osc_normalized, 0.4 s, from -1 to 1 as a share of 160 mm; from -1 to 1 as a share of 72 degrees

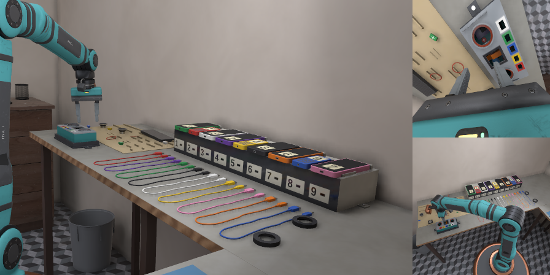R 322 555 85, 5 3 -100, -100 -2 -5, 55. Camera 289 -1100 360, 29 94 -20, 96 -29 5

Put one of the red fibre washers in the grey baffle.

[0.395, 0.114, -0.110, 0.083, -0.047, -0.405, 0.08]
